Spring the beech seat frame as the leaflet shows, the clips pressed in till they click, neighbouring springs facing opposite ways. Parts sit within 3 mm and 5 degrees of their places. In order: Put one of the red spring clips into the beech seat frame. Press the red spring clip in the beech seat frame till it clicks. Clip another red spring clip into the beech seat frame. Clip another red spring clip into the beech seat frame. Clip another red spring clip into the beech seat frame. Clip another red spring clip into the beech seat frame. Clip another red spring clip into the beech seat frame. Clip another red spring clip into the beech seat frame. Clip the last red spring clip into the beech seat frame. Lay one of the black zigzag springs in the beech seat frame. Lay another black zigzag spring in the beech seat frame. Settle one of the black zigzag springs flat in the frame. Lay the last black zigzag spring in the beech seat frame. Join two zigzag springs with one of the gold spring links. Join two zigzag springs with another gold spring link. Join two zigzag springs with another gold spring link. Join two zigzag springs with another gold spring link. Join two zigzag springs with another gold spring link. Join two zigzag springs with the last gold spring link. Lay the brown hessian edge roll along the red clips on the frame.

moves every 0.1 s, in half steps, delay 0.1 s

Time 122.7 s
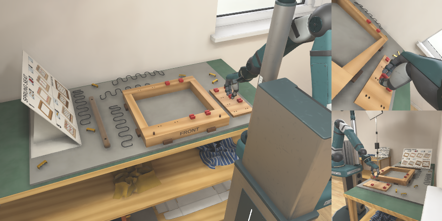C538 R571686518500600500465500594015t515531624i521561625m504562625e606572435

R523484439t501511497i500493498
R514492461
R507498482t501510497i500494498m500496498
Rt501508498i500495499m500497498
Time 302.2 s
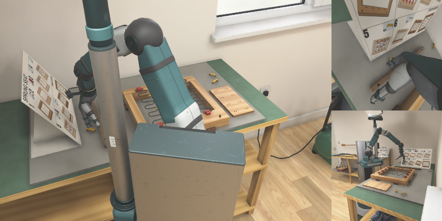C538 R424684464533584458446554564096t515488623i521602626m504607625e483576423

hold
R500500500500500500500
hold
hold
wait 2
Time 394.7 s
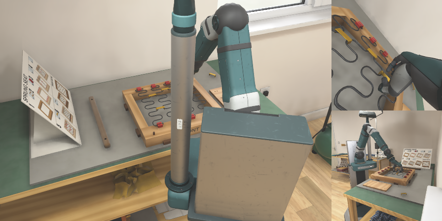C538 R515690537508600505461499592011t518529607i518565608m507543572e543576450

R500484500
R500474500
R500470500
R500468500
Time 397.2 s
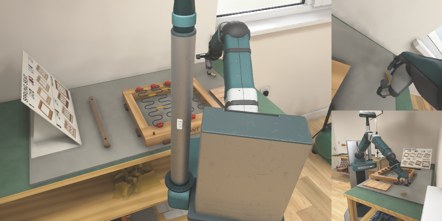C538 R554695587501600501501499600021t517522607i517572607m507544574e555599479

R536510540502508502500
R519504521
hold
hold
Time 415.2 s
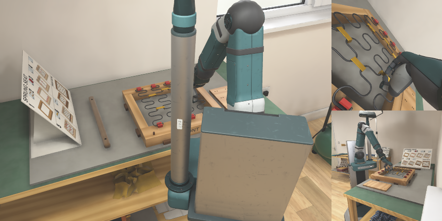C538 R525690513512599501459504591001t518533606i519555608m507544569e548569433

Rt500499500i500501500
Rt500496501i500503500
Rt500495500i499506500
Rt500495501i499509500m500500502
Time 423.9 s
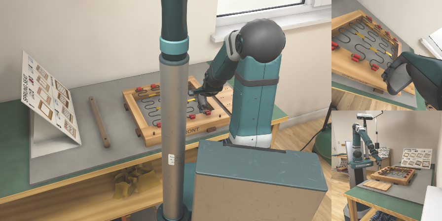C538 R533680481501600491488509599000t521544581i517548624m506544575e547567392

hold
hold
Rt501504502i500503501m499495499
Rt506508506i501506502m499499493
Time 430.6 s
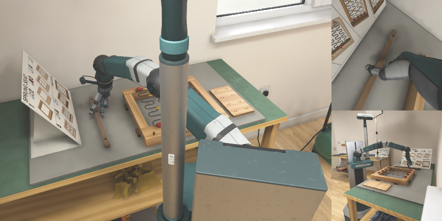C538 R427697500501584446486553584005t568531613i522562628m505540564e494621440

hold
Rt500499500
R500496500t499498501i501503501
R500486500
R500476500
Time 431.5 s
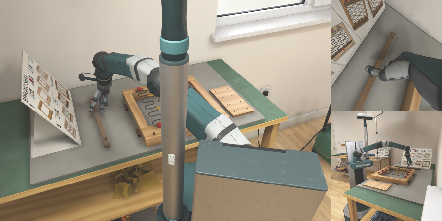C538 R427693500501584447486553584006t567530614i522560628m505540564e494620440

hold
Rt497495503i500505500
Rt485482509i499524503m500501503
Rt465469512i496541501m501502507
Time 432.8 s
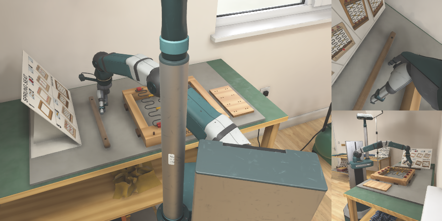C538 R427693500501584446486553584072t516488623i516606624m506543574e494620440

Rt514508501i506496501m499499493
Rt514517504i506486504m499499493
Rt511516503i506485504m499499492
Rt506510502i504485503
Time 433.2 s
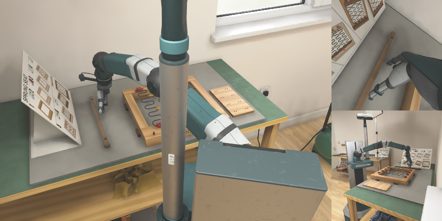C538 R427693500501584446486553584061t526495625i521598626m506542568e494620440

Rt508510500i502485501
Rt508513499i500485501
Rt509513499i499485500
Rt508510498i498485499
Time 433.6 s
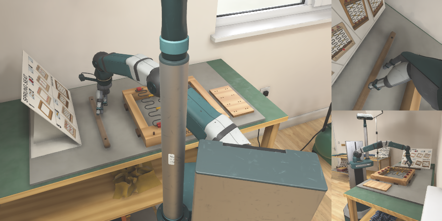C538 R427693500501584446486553584034t536510627i524578629m505540564e494620440

Rt507508497i498485498
Rt507506497i499490498
Rt506506497i499494499
Rt506506497i500495498
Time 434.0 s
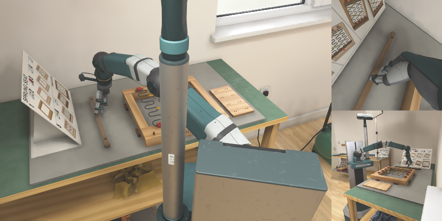C538 R427693500501584446486553584013t545522624i522560628m505540564e494620440

Rt506505497i500495498
R500502500t506503497i500498499
R500506500t505501498i499496498
R500510500t505500498i499495498
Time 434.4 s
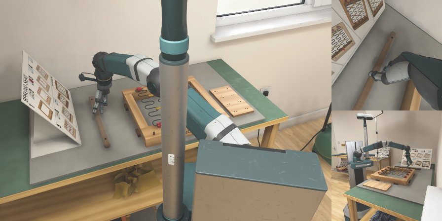C538 R427693500501584446486553584004t552528620i522555626m505540564e494620440

R502512498t505500498i499495498
R502512498t505501498i500496498
R500510500t505501498
Rt505501498i500498498
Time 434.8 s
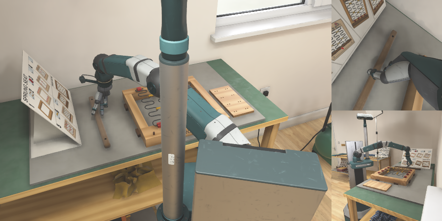C538 R427696499501584446486553584001t558529618i521550624m505540564e494621440

R500502500t505501498i500498498
Rt505500498i500497498
Rt504500498i499497497
Ri499497497
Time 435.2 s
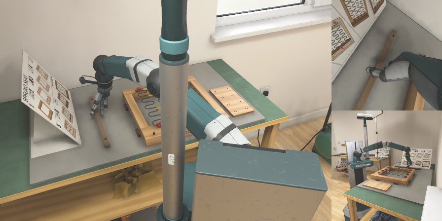C538 R427697499501584446486553584000t564530615i521547621m505540564e494621440

Ri500497497
Ri500497497
Ri500497497
Rt501501500i500497497
Ri500497497
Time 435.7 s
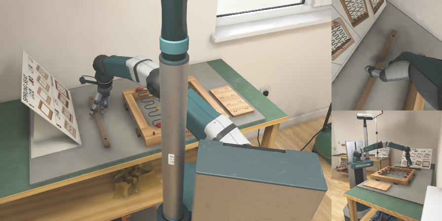C538 R427697499501584446486553584000t567529614i520541616m505540564e494621440

Ri500497497
Ri499498497
hold
hold
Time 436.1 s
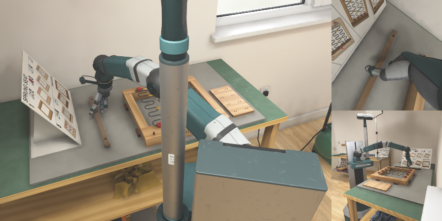C538 R427697499501584446486553584000t567530614i520538612m505540564e494621440

hold
hold
hold
R500520500t501497500
R502540500
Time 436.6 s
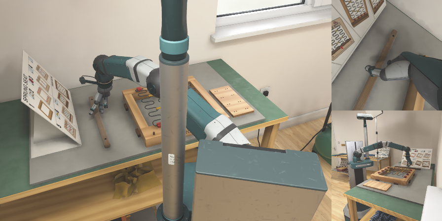C538 R427697499501584447486553584000t568530614i519538612m505540564e494621440

R502546500
R500538500t501498500
R500522498
hold
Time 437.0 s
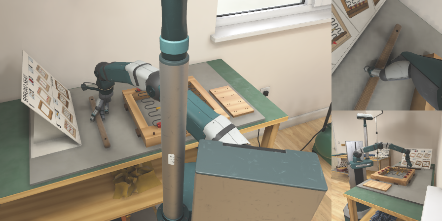C538 R427705499501584446486553584000t569527614i519538612m505540564e493624441

Rt501499499
hold
Rt491496504
Rt491494504
Rt490504504
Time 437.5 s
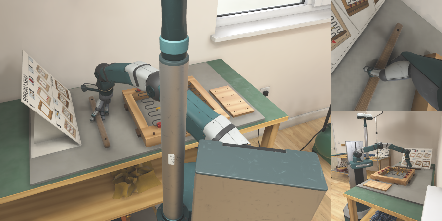C538 R427706499501584446486553584000t568526614i519538612m505540564e493624441

Rt490507503
Rt490510503
Rt489508503
Rt489508503i500500501
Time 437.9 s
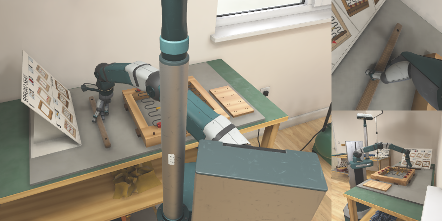C538 R427705499501584446487553584000t560525618i519538612m505540564e493624441

hold
Rt491506502
Rt492508502
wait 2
R500490500
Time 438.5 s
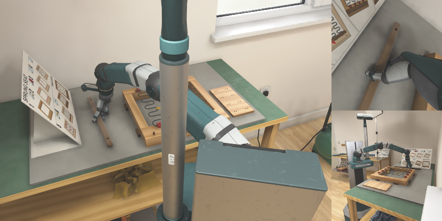C538 R427705499501584446487553584001t560523618i520538613m505540564e493624441

R500480500
R500466500
R502460500
R500460500
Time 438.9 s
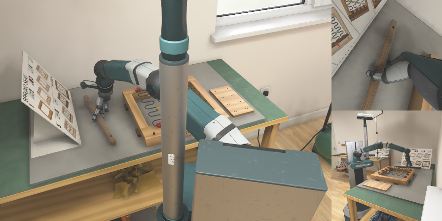C538 R427701499501584446487553584000t558525619i520539613m505540564e493623440

R500470502
R500482500
hold
hold
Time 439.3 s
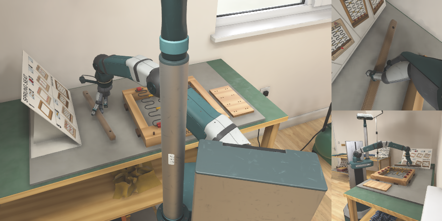C538 R427696499501584446486553584000t558525619i520539613m505540564e494621440

R500498500
hold
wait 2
R518482497500490500500
R538462492502480498500
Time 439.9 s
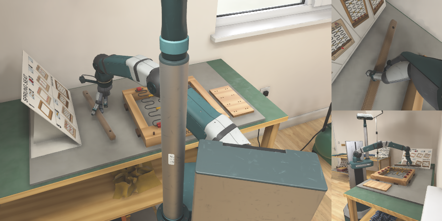C538 R427695499502584446486553583000t558525619i520539613m505540564e494621440

R561440487502470498500
R575432482502462496500
R591436481504454496500
R605448477504448494500
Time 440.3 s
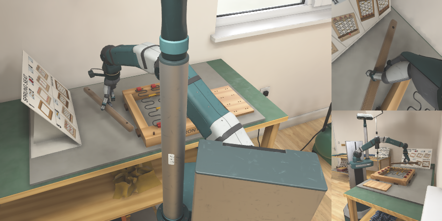C538 R441684497515585450468552579000t558525619i520539613m505540564e501606436

R615470474504444494500
R619488472504442494500
R621498472502442492500
R621498472502442492500
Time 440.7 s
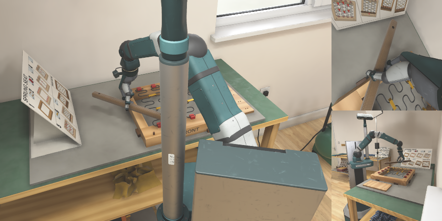C538 R464679492536586464442551563000t558525619i520539613m505540564e513590429

R623500474502444492500
R623500472502444494500
R623504472502446494500
R621510472502448494500
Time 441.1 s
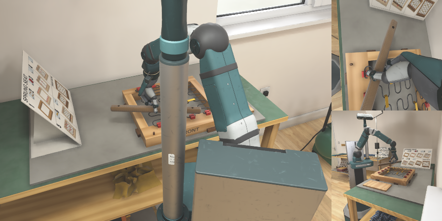C538 R490679486551585483424553538000t558525619i520539614m505540564e525579421

R615518474502454494500
R603520477500458494500
R579518482500468494500
R556514489500478496500
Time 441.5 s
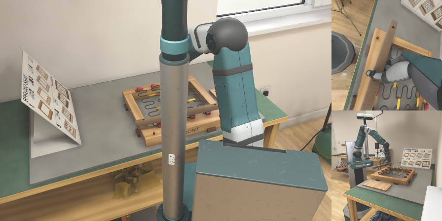C538 R512682482557582501418556513000t558525619i520539614m505540564e534573414

R530508495
hold
hold
hold
R502500500
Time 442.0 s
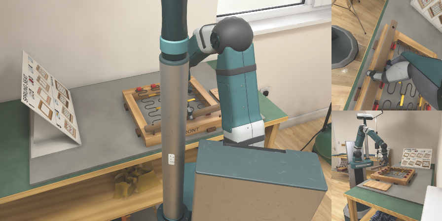C538 R517683481557582505418557508000t558525619i520539614m505540564e537572412

hold
hold
hold
R500496500498514500500
R500490500498532502500
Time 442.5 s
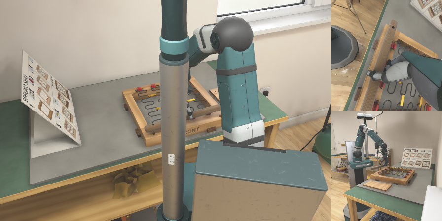C538 R517684481557582505418557508000t558525619i520539614m505540564e537572412

R502486500498552504500
R504482498498564504500
R506482498498572506500
R506484498496574506500
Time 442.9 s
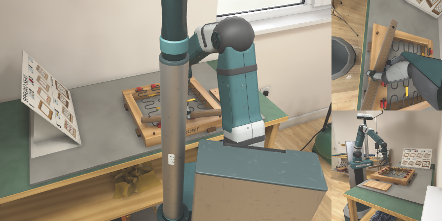C538 R517681480554583485424555533000t558525619i520539614m505540564e538572412

R506490496496574506500
R508494496496574504500
R510496494498574504500
R510498494498576504500
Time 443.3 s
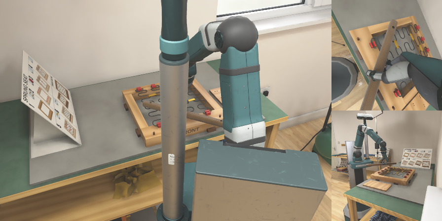C538 R518679478536584459449554567000t558525619i520539614m505540564e539572411

R510498494498576504500
R508500494498574504500
R510500492498574504500
R509500490498576504500
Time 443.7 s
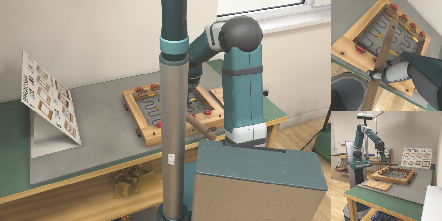C538 R519679476507584446488554583000t558525619i520539614m505540564e541571409

R509498490498576504500
R509500490498574504500
R509500488498574504500
R509500486498576504500
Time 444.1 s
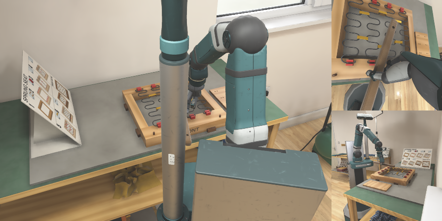C538 R519679474476583450530556578000t558525619i520539614m505540564e543569405

R507502486498576504500
R507506484498574504500
R507510484498574504500
R505514484498574504500
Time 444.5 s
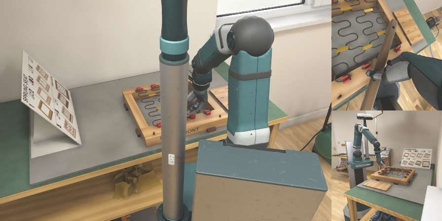C538 R520679472451581469563558551000t558525619i520539614m505540564e545568400

R505518484496570504500
R503520486496564502500
R503516488498550502500
R502512492500536502500
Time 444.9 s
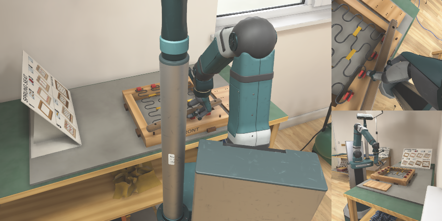C538 R520683470440580496578560514000t558525619i520539614m505540564e545567398

R502506496500520500500
hold
hold
hold
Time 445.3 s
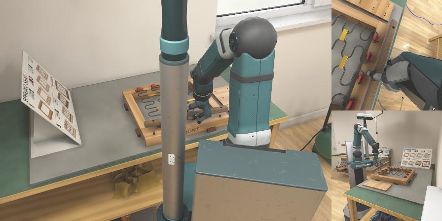C538 R520684469439579506579561500000t558525619i520539614m505540564e545567397

hold
R502508498500500500500
R504516496
R504518496
R504516498
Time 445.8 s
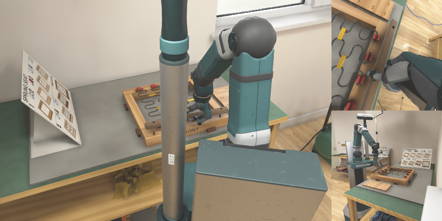C538 R521686469439579506579561500000t558525619i520539614m505540564e545568398

R502514498
R502512498
R500508500
hold
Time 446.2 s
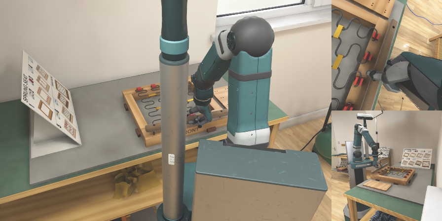C538 R521689468439579506579561500000t558525619i520539614m505540564e544568400

hold
hold
hold
R500502500
R498506500
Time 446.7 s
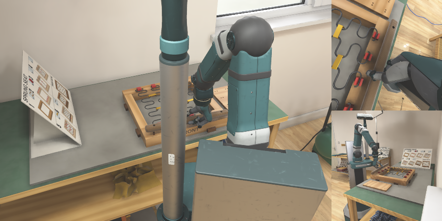C538 R521689468439579506579561500000t558525619i520539614m505540564e544568401

R498510500
R498510500
R500506500
hold
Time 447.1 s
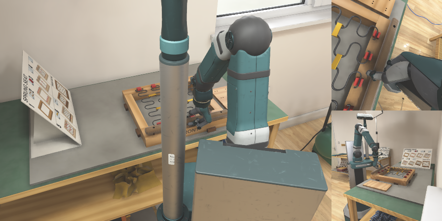C538 R521691469439579506579561500000t557525619i520539614m505540564e544568402

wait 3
Rt500497499
Rt501497499
hold
hold
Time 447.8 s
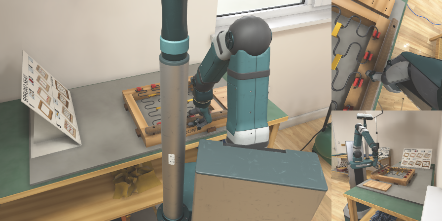C538 R521691469439579506579561500002t559523618i520539613m505540564e544568402

Rt502499499
hold
Rt502499499
Rt502500499
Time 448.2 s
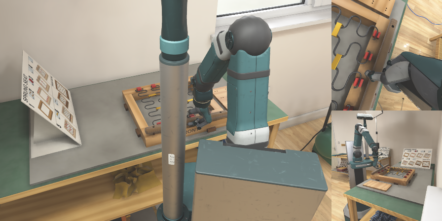C538 R521691469439579506579561500003t560521617i520538613m505540564e544568402

Rt502500499
Rt502500499
Rt502500499
Rt502500499
Rt507501496
hold
Rt507501496
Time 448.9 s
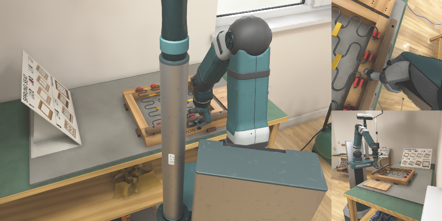C538 R521691469439579506579561500002t567522614i520538613m505540564e544568402

Rt506501497
hold
R500492500
R500482500
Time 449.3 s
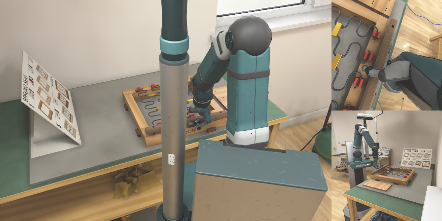C538 R521691469439579506579561500001t574523610i520538613m505540564e544568402

R500470500
R500464500
R500462500
R500466500
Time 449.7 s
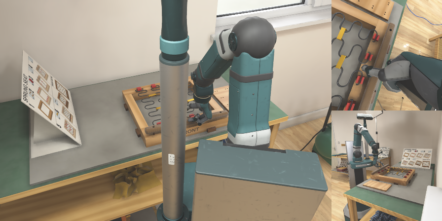C538 R521685469439579506579561500001t574523610i520538613m505540564e545568398

R500480498
R500492500
hold
hold
